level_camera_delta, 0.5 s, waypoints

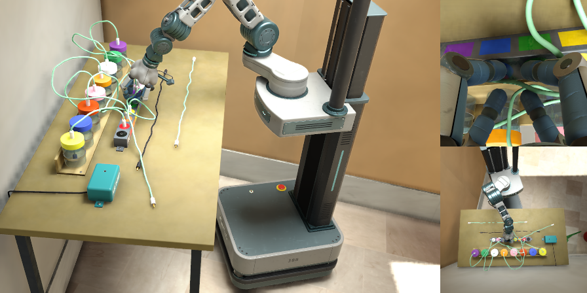R -262 984 1562, -41 91 8, -76 -30 -57, 30, tips 0 -24 157, 24 0 157, 0 25 157, -25 0 158. Base. Camera 1049, 4 61 79, 100 -6 0

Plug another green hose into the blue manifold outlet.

R498502500500500500490t500504500i495500500m500495500r505500500 B500500499
